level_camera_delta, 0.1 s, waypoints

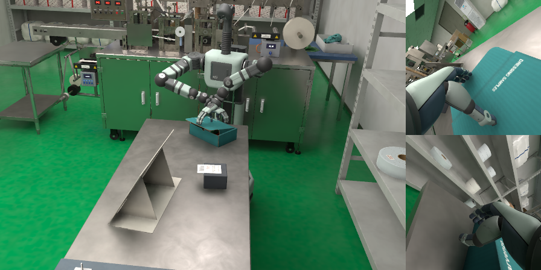R 161 965 2179, 29 93 -23, 72 -37 -58, 40, tips 13 14 104, 18 66 106, 3 66 105, -11 70 102. L 41 894 2014, -13 99 -11, 73 17 66, 81, tips 13 16 100, 18 -94 101, 3 -94 102, -11 -95 99. Base. Camera 1814, 1 44 90, 100 -3 0

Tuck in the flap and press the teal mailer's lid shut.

R513500488500510501501t500500500i500500499m500501500r500498500 L502499499499510500500t500500500i500500500m500500500r500500500 B500499500
